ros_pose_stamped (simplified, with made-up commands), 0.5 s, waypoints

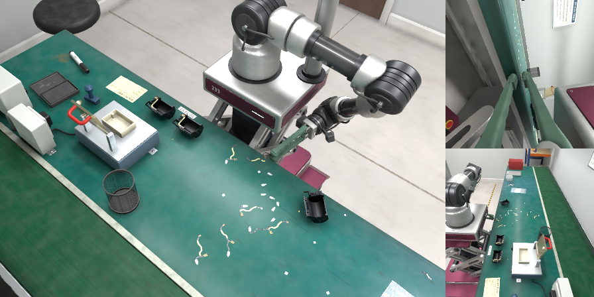R 176 199 1, 98 -17 -8, 8 0 100, 12. Camera 884 546 982, -49 -38 -78, -64 77 2
pose: {position: {x: 0.1756, y: 0.1995, z: 0.0014}, orientation: {x: 0.560, y: 0.476, z: 0.433, w: 0.521}}
gripper: {position: 0.0116}

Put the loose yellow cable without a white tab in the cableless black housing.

pose: {position: {x: 0.1770, y: 0.1986, z: 0.0008}, orientation: {x: 0.561, y: 0.476, z: 0.433, w: 0.521}}
gripper: {position: 0.0021}
